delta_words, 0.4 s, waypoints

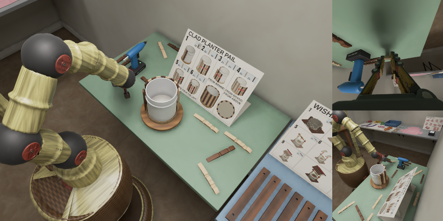R -254 935 818, -32 72 62, -89 -1 -45, 19. Base. Camera 1001, 0 83 55, 100 0 0

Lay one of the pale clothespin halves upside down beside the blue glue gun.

R right 2 down 24 near 4 tipnear 15 tipright 8 close 1 B500500500
